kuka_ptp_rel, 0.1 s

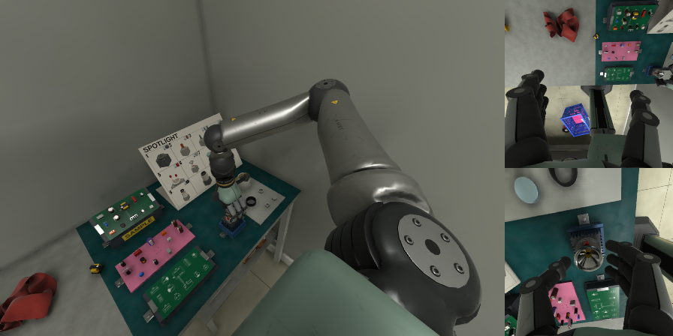R joints 106 51 -120 111 -72 5 -34, 474 -295 104, -4 -1 -100, -100 -2 4, 55, tips 0 -37 145, 23 33 147, 0 35 146, -23 33 146. L joints 150 5 -146 69 -83 70 -144, 564 176 503, 0 0 -100, 0 -100 0, 126, tips 0 76 145, 23 -74 147, 0 -74 147, -23 -74 147. Torso joints 743. Base. Head -44 41. Camera 116 -60 679, 54 -53 -65, -69 -72 0

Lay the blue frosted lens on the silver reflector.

R: PTP_REL {A1 0.43, A2 0.09, A3 0.19, A4 0.13, A5 -0.42, A6 0.37, A7 0.03}
R: GRIP(52.2)
